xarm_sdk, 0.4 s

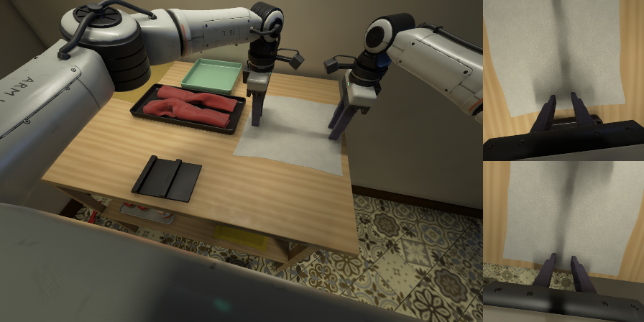R 605 -154 16, 0 0 -100, 100 1 0, 38. L 604 85 16, 0 0 -100, -100 -2 0, 38. Base. Head 14 54. Camera 141 18 423, 56 14 -81, 25 -97 0
right.set_servo_cartesian([605.2, -154.4, 15.9, -179.9, -0.1, 90.7])
right.set_gripper_position(252)
left.set_servo_cartesian([604.5, 84.9, 16.0, -179.9, -0.1, -89.1])
left.set_gripper_position(254)
base.move(0.0, 0.0, 0.0)
head.move(14.4, 54.3)

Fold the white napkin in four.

right.set_servo_cartesian([605.8, -154.5, 14.5, -180.0, -0.1, 90.7])
left.set_servo_cartesian([604.4, 84.9, 14.0, -179.7, -0.1, -89.1])
